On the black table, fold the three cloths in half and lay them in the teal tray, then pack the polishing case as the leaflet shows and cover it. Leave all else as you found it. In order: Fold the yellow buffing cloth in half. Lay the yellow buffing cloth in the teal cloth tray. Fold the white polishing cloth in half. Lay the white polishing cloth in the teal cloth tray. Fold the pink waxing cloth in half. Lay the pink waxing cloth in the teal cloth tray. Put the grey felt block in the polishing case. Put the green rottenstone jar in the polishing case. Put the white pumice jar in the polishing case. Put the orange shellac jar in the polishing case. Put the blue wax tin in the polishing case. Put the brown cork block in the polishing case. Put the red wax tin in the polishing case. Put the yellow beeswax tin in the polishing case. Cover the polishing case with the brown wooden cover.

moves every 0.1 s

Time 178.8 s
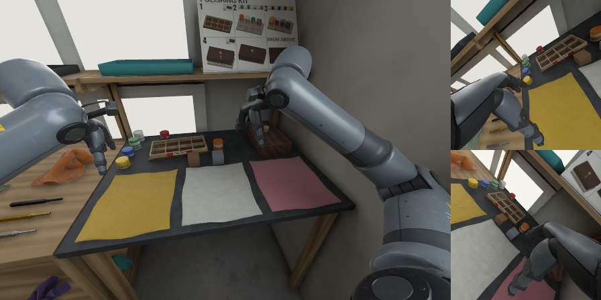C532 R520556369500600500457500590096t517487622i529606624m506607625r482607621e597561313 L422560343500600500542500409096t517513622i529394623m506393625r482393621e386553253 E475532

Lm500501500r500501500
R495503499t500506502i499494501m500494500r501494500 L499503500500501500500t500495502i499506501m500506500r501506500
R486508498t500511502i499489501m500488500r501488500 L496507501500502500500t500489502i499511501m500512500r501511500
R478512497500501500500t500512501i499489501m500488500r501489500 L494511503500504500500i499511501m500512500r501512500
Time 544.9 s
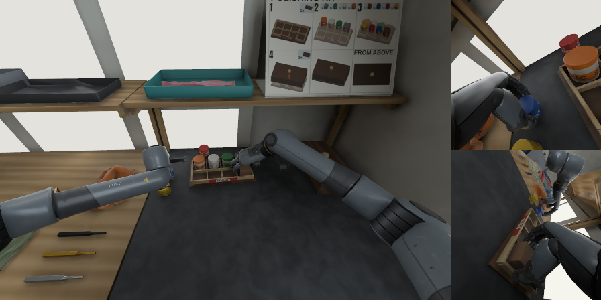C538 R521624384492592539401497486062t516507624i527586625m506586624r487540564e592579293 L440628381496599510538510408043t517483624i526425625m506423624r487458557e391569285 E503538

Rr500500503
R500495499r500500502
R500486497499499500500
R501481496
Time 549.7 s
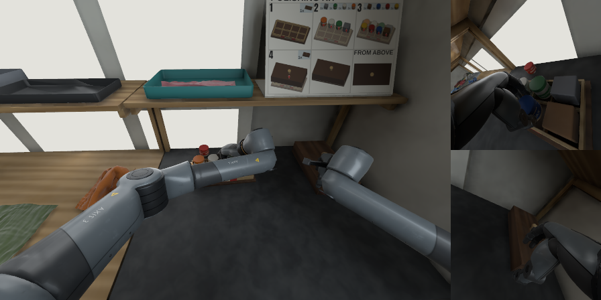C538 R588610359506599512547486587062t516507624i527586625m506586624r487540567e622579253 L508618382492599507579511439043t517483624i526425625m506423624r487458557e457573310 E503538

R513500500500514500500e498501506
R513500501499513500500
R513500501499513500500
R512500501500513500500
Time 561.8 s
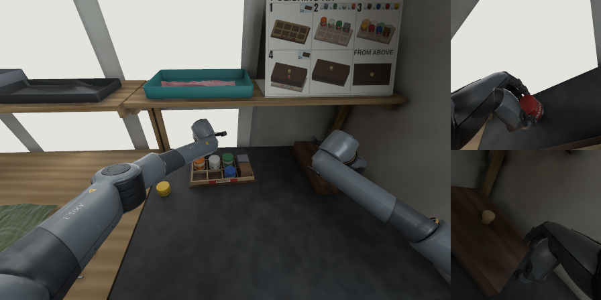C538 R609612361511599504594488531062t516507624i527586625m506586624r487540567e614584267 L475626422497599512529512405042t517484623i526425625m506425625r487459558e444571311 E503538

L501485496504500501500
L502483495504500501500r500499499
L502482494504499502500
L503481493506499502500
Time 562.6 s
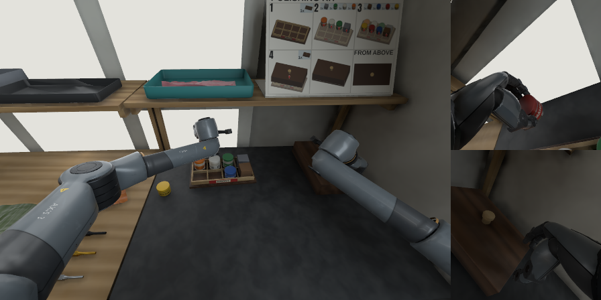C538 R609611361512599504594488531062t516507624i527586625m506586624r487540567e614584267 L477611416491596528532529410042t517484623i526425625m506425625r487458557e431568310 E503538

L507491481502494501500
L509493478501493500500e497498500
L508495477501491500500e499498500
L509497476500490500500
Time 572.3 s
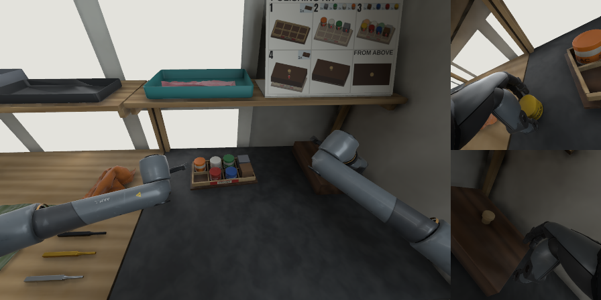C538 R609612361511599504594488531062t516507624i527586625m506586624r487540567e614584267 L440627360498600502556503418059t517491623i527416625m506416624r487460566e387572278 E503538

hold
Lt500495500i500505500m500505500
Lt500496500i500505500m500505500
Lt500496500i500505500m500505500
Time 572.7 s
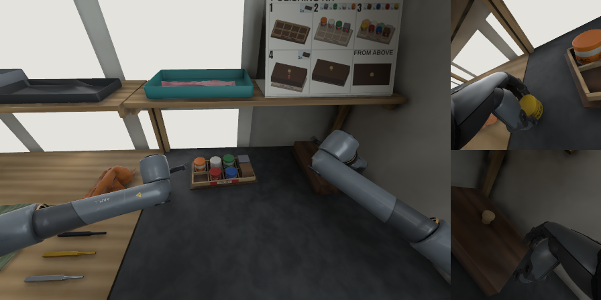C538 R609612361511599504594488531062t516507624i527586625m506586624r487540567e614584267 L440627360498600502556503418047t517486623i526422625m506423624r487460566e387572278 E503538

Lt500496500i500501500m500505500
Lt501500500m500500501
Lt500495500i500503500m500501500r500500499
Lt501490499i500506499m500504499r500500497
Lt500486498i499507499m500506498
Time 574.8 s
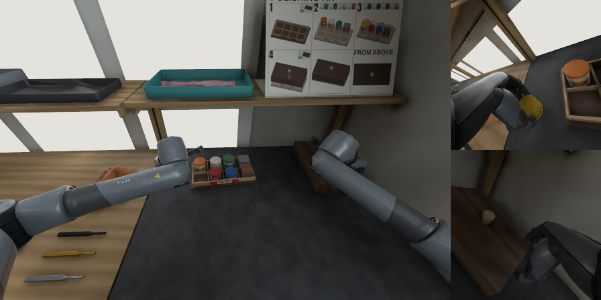C538 R609611361512599504594488531062t516507624i527586625m506586624r487540567e614584267 L452616365498600502566503425043t516484624i526424625m506425624r487458557e396573288 E503538

L521498509500495500500
L521499508500495500500
L520500508500496500500e520501516
L520500508500496500500
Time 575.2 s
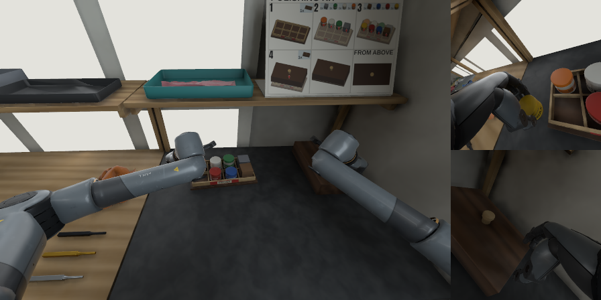C538 R609611361512599504594488531062t516507624i527586625m506586624r487540567e614584267 L461616369498600501571503430043t516484624i526424625m506425624r487458557e405575296 E503538

L520500507500496500500
L520501507501497500500t503486498r500499500
L518501507501497500500
L517501506500497500500
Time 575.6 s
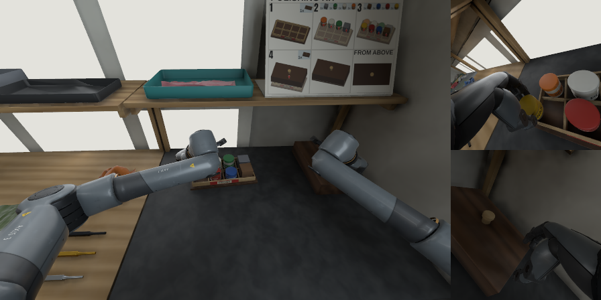C538 R609612361512599504594488531062t516507624i527586625m506586624r487540567e614584267 L469617372498600502575503434043t517484624i526424625m506425624r486457557e414577301 E503538

L517501506500498499500
L515501505500498499500
L513501504
L509501503500499500500
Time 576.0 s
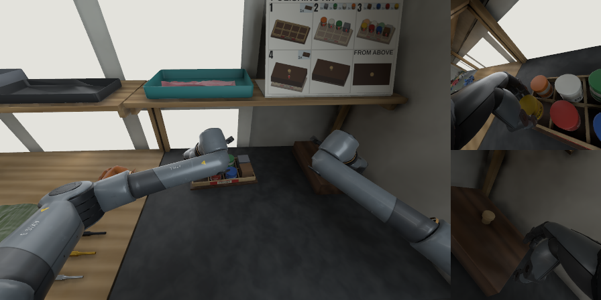C538 R609612361512599504594488531062t516507624i527586625m506586624r487540567e614584267 L475618374498600501576502435043t517484624i526424625m506425624r486457557e421577304 E503538

L504500501
hold
hold
L500500500
L500501500t500486498
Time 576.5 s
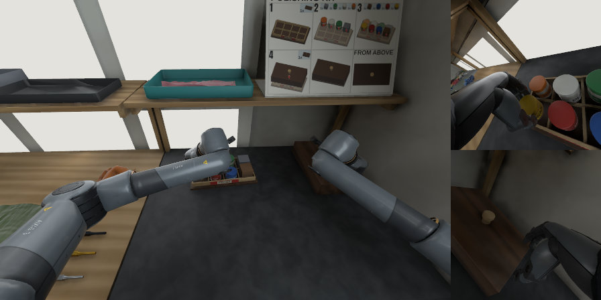C538 R609611361512599504594488531062t516507624i527586625m506586624r487540567e614584267 L476618374498600501577502436043t517484624i526424625m506425624r486457557e422577304 E503538

L500503500
L499504501
L499505501
L500505500
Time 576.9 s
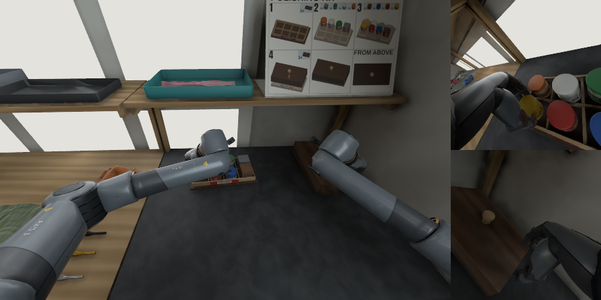C538 R609612361511599504594488531062t516507624i527586625m506586624r487540567e614584267 L476619375498600501577502436043t516484624i526424625m506425624r486457557e422578304 E503538

L500505499
L500504499
L499504500
L500505500
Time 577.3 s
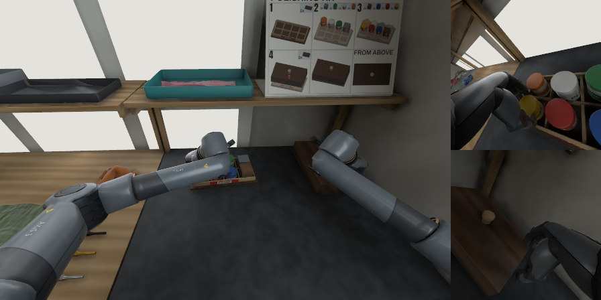C538 R609612361511599504594488531062t516507624i527586625m506586624r487540567e614584267 L475621375498600501577502436043t516484624i526424625m506425624r486457557e422579304 E503538

L500505500
L500504500
L500504500
L500505500
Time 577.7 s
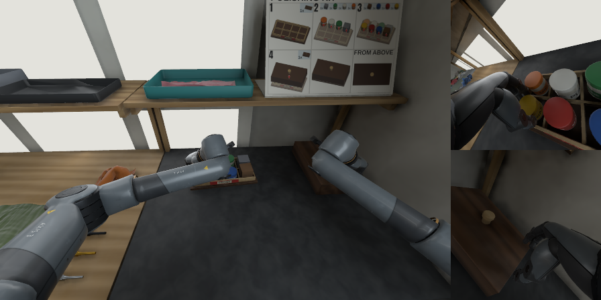C538 R609612361511599504594488531062t516507624i527586625m506586624r487540567e614584267 L476624375498600501577502436043t516484624i526424625m506425624r486457557e422580303 E503538

L500505500e500498501
L500503499
L500500500
L500500500
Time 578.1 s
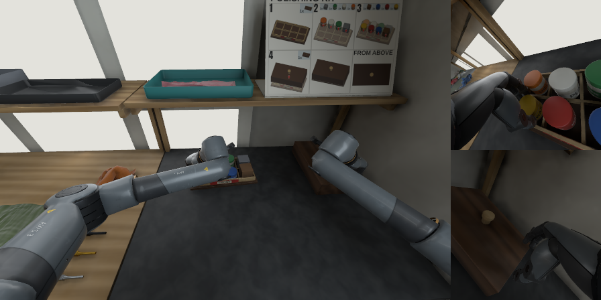C538 R609612361512599504594488531062t516507624i527586625m506586624r487540567e614584267 L476624375498600501577502436043t516484624i526424625m506425624r486457557e422579304 E503538

hold
hold
hold
hold
Rt500504500i500496500m500496500 Lt502491499i500505499m500504499e501504499
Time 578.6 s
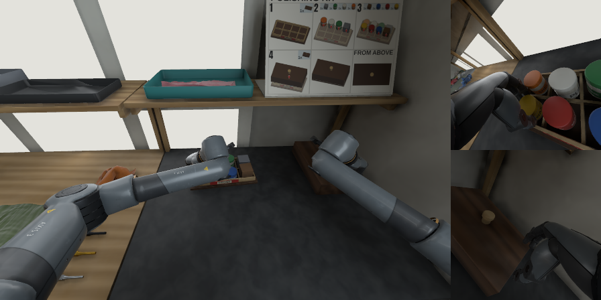C538 R609612361511599504594488531062t516507624i527586625m506586624r487540567e614584267 L476624375498600501577502436043t516484624i526424625m506425624r486457557e422579304 E503538

Rt500503500i500498500m500499500 Lt500498500i500501500m500501500
Rt500501500 Lt500501500i500499500m500499500
Rt500501500i500499500m500499500 Lt500501500i500499500m500499500
Rt501506500i500497500m500496500r500500499 Lt500502500i500498500m500498500
Rt500503500i500498500m500497500r500501500 Lt500502500i500497500m500497500
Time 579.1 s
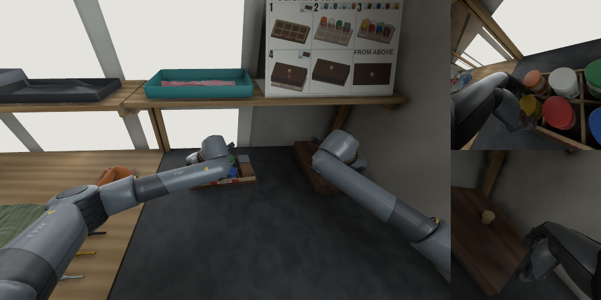C538 R609611361511599504594488531055t517511624i527582625m506583625r487540567e614583267 L476624375498600501577502436047t516486624i526422625m506423625r486457557e422580303 E503538

Rt500504500i500498500r500501500 Lt500503500i500497500m500496500
Rt500499500r500500501 Lt500502500i500497500r500501503
hold
Li500499500r500501503
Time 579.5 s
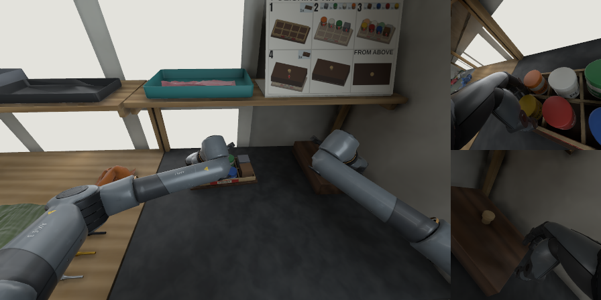C538 R609611361511599504594488531051t517513624i527581625m506582625r487540567e614583267 L476624375498600501577502436053t516488624i527419625m506419625r487458559e422580303 E503538

hold
hold
L500497500
L499491499
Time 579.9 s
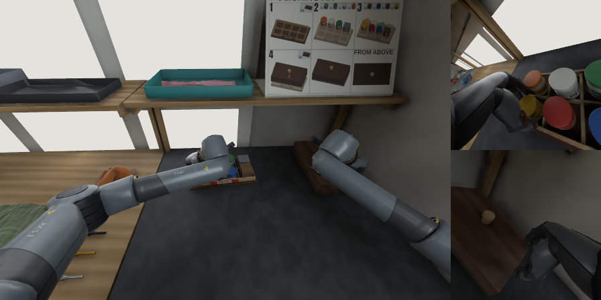C538 R609611361511599504594488531052t517513624i527580625m506582625r487540567e614583267 L476623375498600501577502436053t516489624i527419625m506419625r487458560e422580303 E503538

L498485498
R501500503 L499481499r500501502
R502500505500501500500 L499480499r500501504
R502501506 L498484498500501501500r500501505
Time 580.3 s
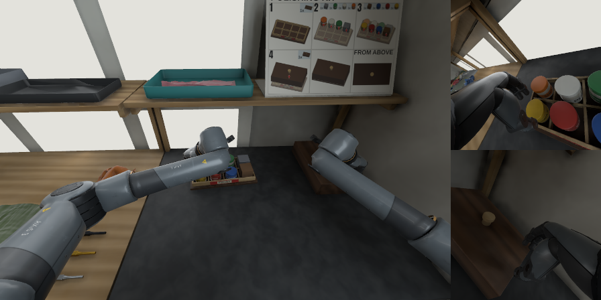C538 R609611362511599504594488531052t517513624i527580625m506582625r487540567e614583268 L475615374498600501577502436053t516489624i527419625m506419625r487459563e421578304 E503538

R502501507500501500500 L495490497501503501500t501499500
R502500508 L490493495501505501500
R502500508500501500500 L485493493501508502500r500500501
R502501508 L481494490502512502500
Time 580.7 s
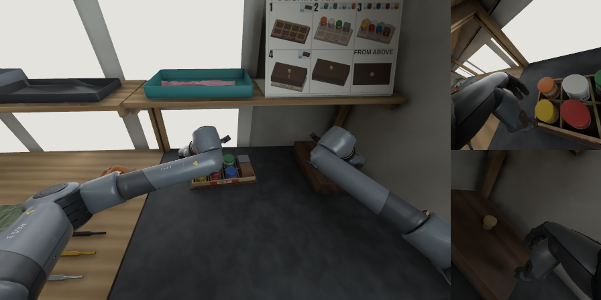C538 R610612366511599503595488529052t517513624i527580625m506582625r487540567e612583271 L470612372496600504570505429053t517488624i527419625m506419625r487460566e416576302 E503538

R502501509500501500500 L478495489503514502500e465491482
R502501509 L474496487504516503500
R502501509500501500500 L473496487504517503500
R501501509500501500500 L474496487503517502500
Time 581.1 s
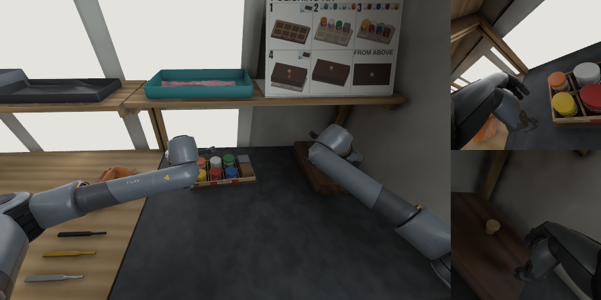C538 R611612370511599503595488528052t517513624i527580625m506582625r487540567e610583274 L459611367494599511550512414053t517488624i527419625m506419625r487460566e400572292 E503538

R501501510501501500500 L477496488503516501500
R502501511501502500500 L479497489503516501500
R502501511 L480497490503515501500
R501501511500501500500 L481497491503514501500
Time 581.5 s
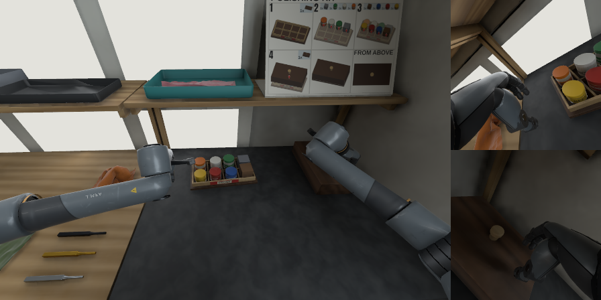C538 R612613374511599503596489526052t517513624i527580625m506582625r487540567e607583278 L450609362495599516529517406053t517488624i527419625m506419625r487460566e386566279 E503538

R501501511500501500500 L481497491502514501500
R501501511500501500500 L481497491502515500500
R501502511500501500500 L482497491503515500500
R501501510500501500500 L482497491503514500500
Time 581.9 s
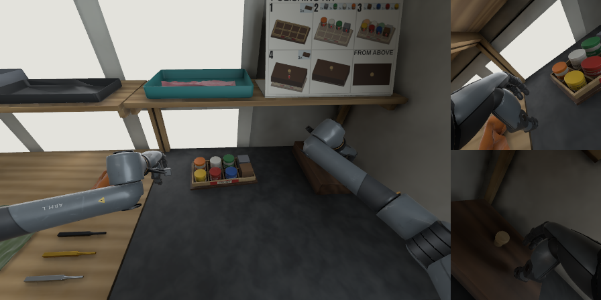C538 R612614379511599502596489524052t517513624i527580625m506582625r487540567e604582282 L443608359498598521507521403053t517488624i527419625m506419625r487460566e378555265 E503538

R500501511500501500500 L483497492502514500500
R500502511500501500500 L483498492502515500500
R499502511500501501500 L484498492503515499500
R499502510500501501500 L484498492502514499500
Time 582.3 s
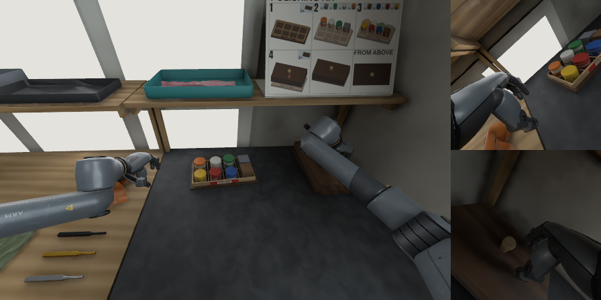C538 R612614384510599502597490523052t517513624i527580625m506582625r487540567e600581287 L436607355503597525486525404053t517488624i527419625m506419625r487460566e376542254 E503538

R500501510501501500500 L485498493502513500500
R499502510501501500500 L486498494502513500500
R499501510500501500500 L487499494502513499500
R499502509 L488498495502513499500
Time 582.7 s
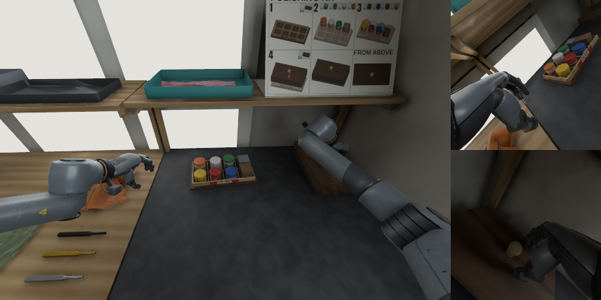C538 R612615388510599502597490522052t517513624i527580625m506582625r487540567e596579290 L430607353508596527468528409053t517488624i527419625m506419625r487460566e377531247 E503538

R499501508 L489500495501511499500
R499501506 L491500496500507499500
R500500504500500501500 L494500498500504499500
R500500502 L497500498500503499500e497504498
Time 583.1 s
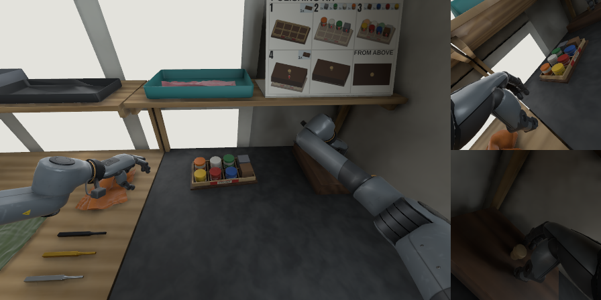C538 R612615390509600502597491521052t517513624i527580625m506582625r487540567e593578293 L427606352511596526460528413053t517488624i527419625m506419625r487460566e378529246 E503538

R500500502 L499500498501503499500e498504496
R500500502 L499500497501504500500
R500500502 L498501496500505500500
R499500503 L497500497500505499500
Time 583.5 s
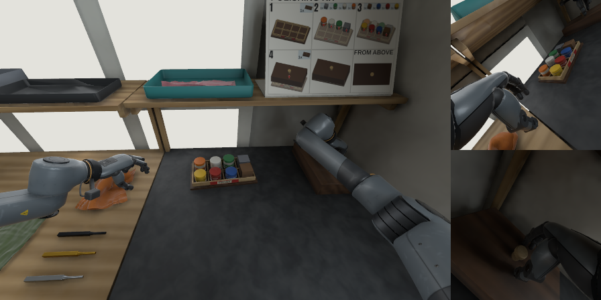C538 R611615391509600502597491521052t517513624i527580625m506582625r487540567e592578294 L426606351513596526455529416053t517488624i527419625m506419625r487460566e377530245 E503538

R499501505 L494501497501506499500
R499501506 L494500497502508499500
R499501506 L494500497501508499500
R499501505 L494500498500507499500
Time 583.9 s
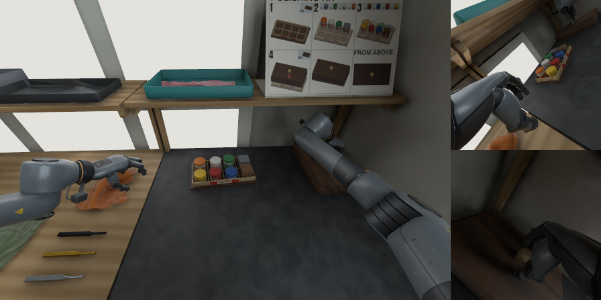C538 R611616394509600502597491522052t517512624i527580625m506582625r487540567e589577296 L423606350518595526446531421053t517488624i527419625m506419625r487460566e377530244 E503538

L496500499
L499500500
hold
hold
Rt500504500i500496500m500496500
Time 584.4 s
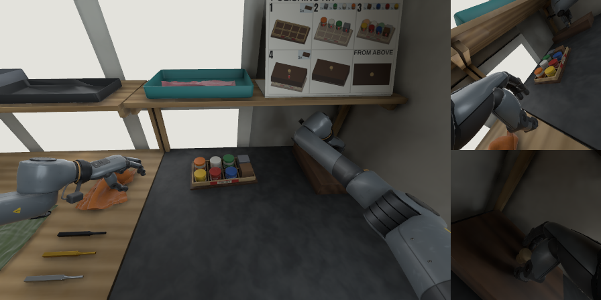C538 R611616394509600502597491522052t517513624i527580625m506581625r487540567e589576296 L423606349518595525445531423053t517488624i527419625m506419625r487460566e377530244 E503538

R501500500t500505500i500495500m500495500
Ri500495500m500495500
Rt500504500i500495500m500495500
Rt500504500i500495500m500495500
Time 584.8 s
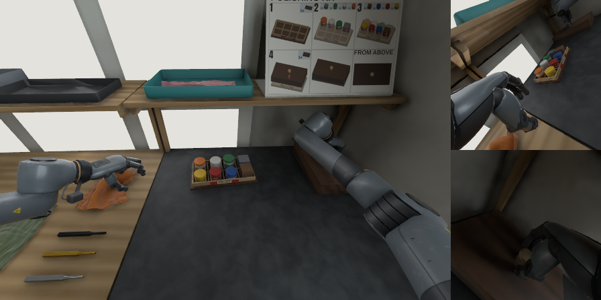C538 R611616394509600502597491522040t517518624i526574625m506575625r487540567e589576296 L423606349518595525445531423053t517488624i527419625m506419625r487460566e377530244 E503538

Rt500504500i500495500m500495500
Rt500504500i500495500m500495500
Rt500504500i500495500m500495500
Rt500504500i500495500m500495500
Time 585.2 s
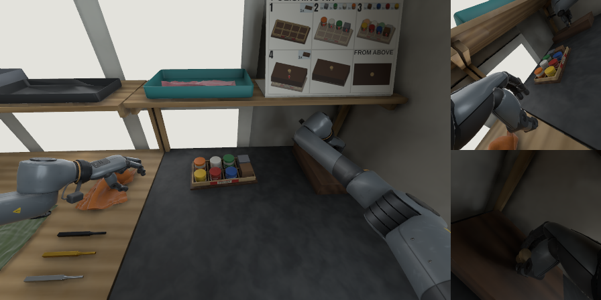C538 R611616394509600502597491522029t517522624i525567625m506568625r487540567e589576296 L423606349518595525445531423053t517488624i527419625m506419625r487460566e377530244 E503538

Rt500504500i500495500m500495500
Rt500505500i500495500m500495500
Rt500502500i500495500m500495500
Rt500499500i500495500m500495500
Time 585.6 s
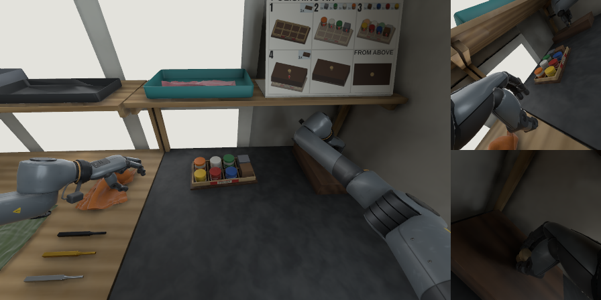C538 R611616394509600502597491522021t517525624i525562625m506562625r487540567e589576296 L423606349518595525445531423053t517488624i527419625m506419625r487460566e378530244 E503538

R500500500i500499500m500495500
Rm500495500
Ri500501500m500495500
Rm500495500
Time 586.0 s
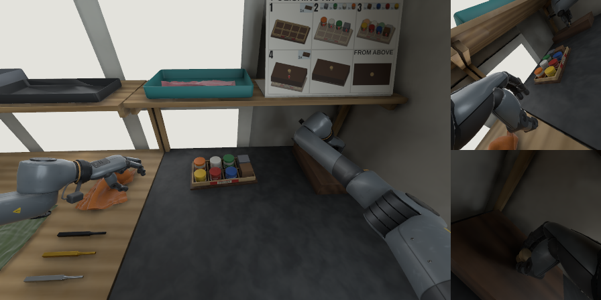C538 R611616394509600502597491521019t517524624i525562625m506557625r487540567e589576296 L423606349518595525445531423053t517488624i527419625m506419625r487460566e377530244 E503538

Rt500507499i500496499m500498499r500500499
Rt501515497i499492498m500495497r500500497
Rt502523493i499489496m500491494
R500499500t502521494r500500497
Rt502517495m500493496r500500497
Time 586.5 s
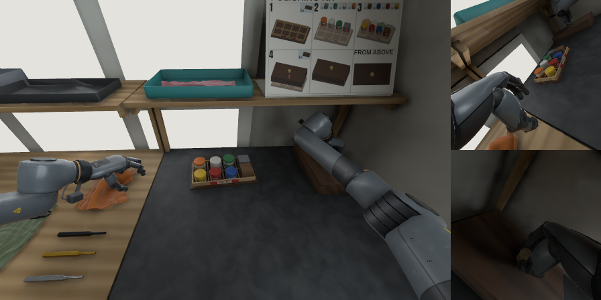C538 R611616394509600502597491522013t517528623i525561625m506555624r487540564e589576296 L423606349518595525445531423053t517488624i527419625m506419625r487460566e377530243 E503538

Rr500500497
Rr500500497
hold
Rm500494497r500500497
hold
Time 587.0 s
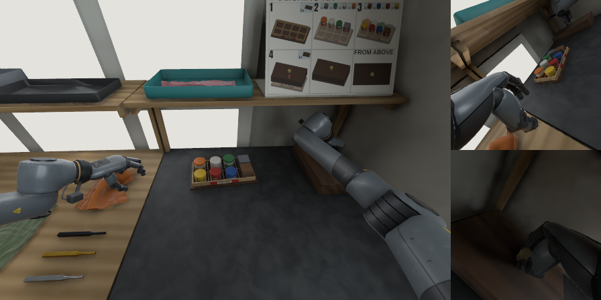C538 R611616394509600502597491522013t517528623i525561625m506555624r487540560e588576296 L423606349518595525445531423053t517488624i527419625m506419625r487460566e377530243 E503538

R500497499
Rt501516496r500501499
hold
hold
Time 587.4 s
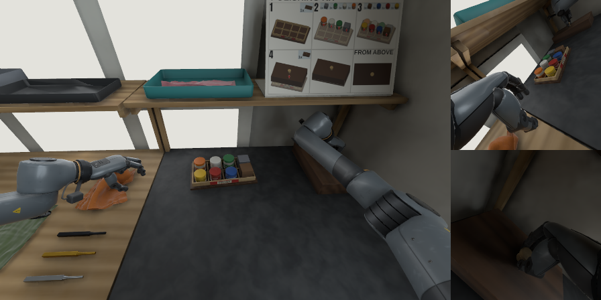C538 R611616394509600502597491522013t517528623i525561625m506555624r487541558e589576296 L423606349518595525445531423053t517488624i527419625m506419625r487460566e377530243 E503538

R499495498t501517495i499488496r500501499
R499492496
R499493494
R499495493t502519494m500493497r500501499
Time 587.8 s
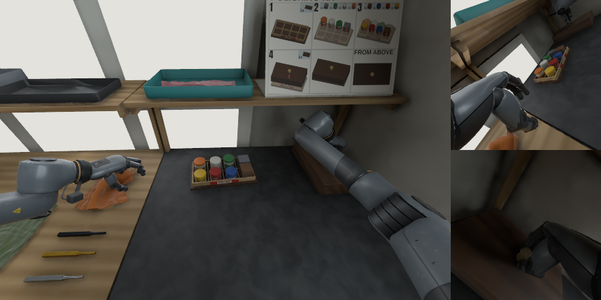C538 R610614392509600502597491522013t516529623i525561625m506555624r487542557e590577295 L423606349518595525445531423053t517488624i527419625m506419625r487460566e377530243 E503538

R499496492t502522493i499486495m500491496
R499497490500500501500t503524491i499485494m500490495
R499498488t503525491i499484494m500489495
R499497487500499500500
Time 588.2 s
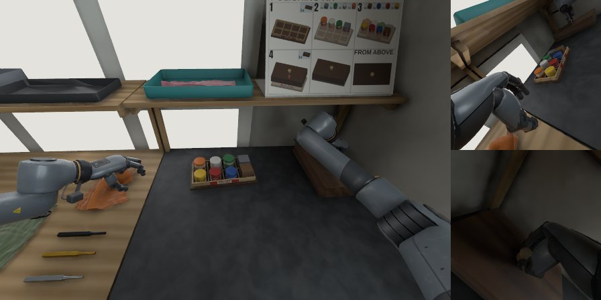C538 R610613388508600502597491522012t517529623i525561624m506555624r486543556e594579292 L423606349518595525445531423053t517488624i527419625m506419625r487460566e377530243 E503538

R498498486
R498498486500499500500
R498498486
R497498486500499500500
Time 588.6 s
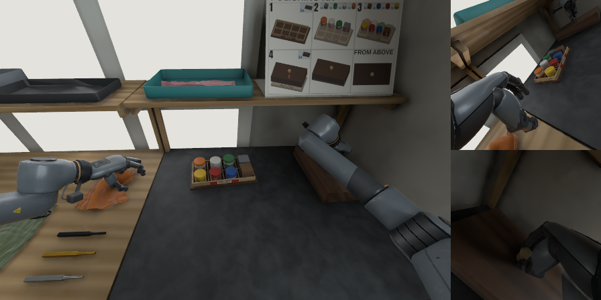C538 R609613382509600502597491523012t517529623i525561624m506555624r486543556e599581287 L423606349518595525445531423053t517488624i527419625m506419625r487460566e377530243 E503538

R496498486500498500500
R495497487
R495497488500498500500
R494497489500497500500
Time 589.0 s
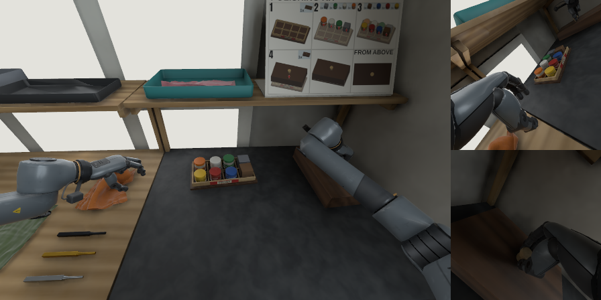C538 R607612377509600503596491526012t517529623i525561624m506555624r486543556e603584282 L423606349518595525445531423053t517488624i527419625m506419625r487460566e377530243 E503538

R492496490499495500500
R492495490499495500500e509499491
R492495490500494500500
R492496490500494501500
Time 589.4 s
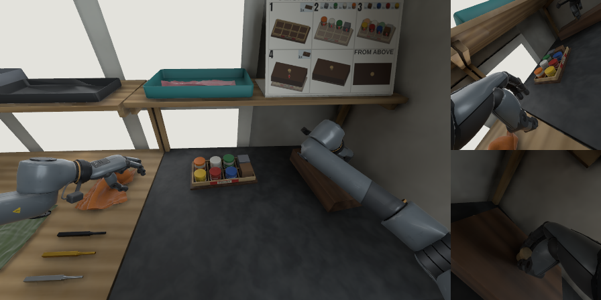C538 R604611373509600503593491534012t517529623i525561624m506555624r486543556e606584278 L423606349518595525445531423053t517488624i527419625m506419625r487460566e377530243 E503538

R491495491500494501500
R491495491500493500500
R491494492500493500500
R491494492500493500500
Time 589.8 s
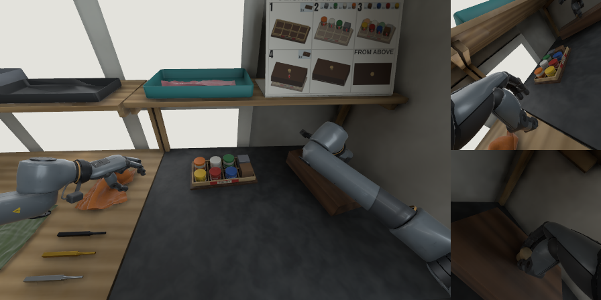C538 R600609369508600504590491543012t517529623i525561624m506555624r486543556e609585274 L423606349518595525445531423053t517488624i527419625m506419625r487460566e377530243 E503538

R491495494500493500500
R492496494500493500500
R492495495500494500500
R493495496500495500500
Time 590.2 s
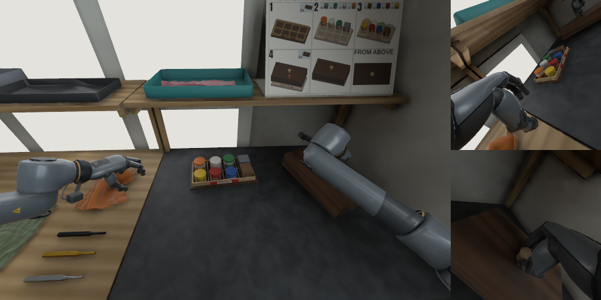C538 R597608367508600505585491552012t517529623i525561624m506555624r486543556e611585271 L423606349518595525445531423053t517488624i527419625m506419625r487460566e377530243 E503538

R496497497
hold
hold
hold
hold
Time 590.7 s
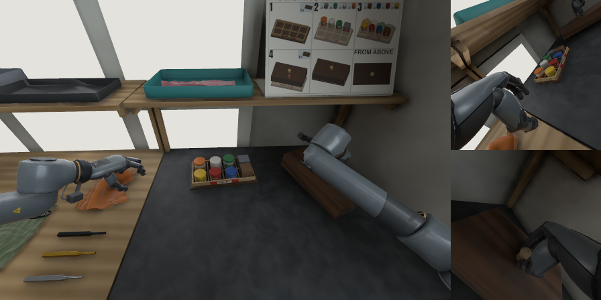C538 R596608366508600505584491553012t517529623i525561624m506555624r486543556e611585271 L423606349518595525445531423053t517488624i527419625m506419625r487460566e377530243 E503538

hold
R499499500
hold
Rm500491495
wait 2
R497497499500498500500
R494496499499496500500
